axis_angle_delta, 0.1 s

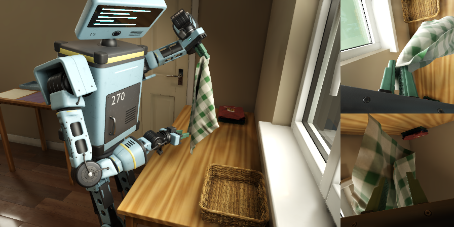R 325 151 965, 33 93 -16, -94 33 0, 34. L 384 225 1339, 64 1 -77, -74 26 -62, 9. Base. Camera 731 -885 1508, -39 84 -37, 90 43 3

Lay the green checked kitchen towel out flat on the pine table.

right position: 0.1 0.4 -0.1; rotation: -0.94 -0.18 -0.28 0.1
left position: 0.0 0.0 0.0; gripper: 0.5
base: 0.0 0.0 0.0
